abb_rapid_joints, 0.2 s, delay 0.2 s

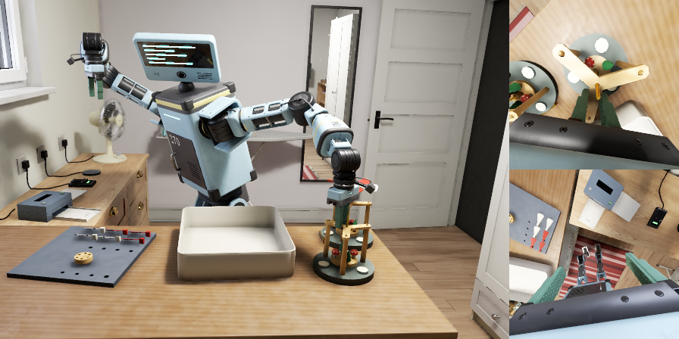R joints 138 28 -77 89 -60 115 -109, 412 -133 490, 0 0 -100, 0 -100 0, 110. L joints 78 133 -105 72 123 -62 -151, -80 796 158, -1 2 -100, 98 17 0, 21. Torso joints 472. Base. Camera 871 1632 666, -56 -78 -27, -82 58 3
T_ROB_R: MoveAbsJ [138.2,27.8,-77.4,89.4,-60.5,115.0,-108.7], vmax, fine, tool0;
T_ROB_R: g_MoveTo 110.0;
T_ROB_L: MoveAbsJ [78.1,132.7,-105.2,71.9,122.8,-62.5,-151.3], vmax, fine, tool0;
T_ROB_L: g_MoveTo 20.6;
Set_torso [472.4];
Set_base [0.0,0.0,0.0];

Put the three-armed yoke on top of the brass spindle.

T_ROB_R: MoveAbsJ [138.2,27.9,-77.4,89.4,-60.5,115.1,-108.8], vmax, fine, tool0;
T_ROB_L: MoveAbsJ [78.4,133.1,-104.7,72.1,123.3,-63.4,-151.7], vmax, fine, tool0;
T_ROB_L: g_MoveTo 35.6;
Set_base [0.2,-0.1,0.0];
